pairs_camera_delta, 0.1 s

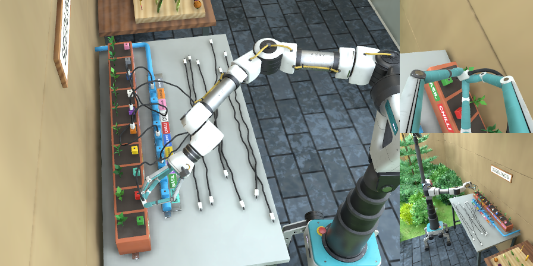R -178 217 1455, -70 71 8, -68 -70 21, 10, tips 0 -13 198, -6 7 193, -10 5 198. Base. Camera 2294, 0 -62 -78

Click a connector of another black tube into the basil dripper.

position x=-19 y=+21 z=+14 rotation rx=+1.7 ry=-6.3 rz=+1.8 grip=+32 thumb thumb_x=-1 thumb_y=+31 thumb_z=-13 index index_x=-21 index_y=-23 index_z=-16 middle middle_x=+38 middle_y=-21 middle_z=-22 | base forward=+0 left=+0 turn_left=+0.0
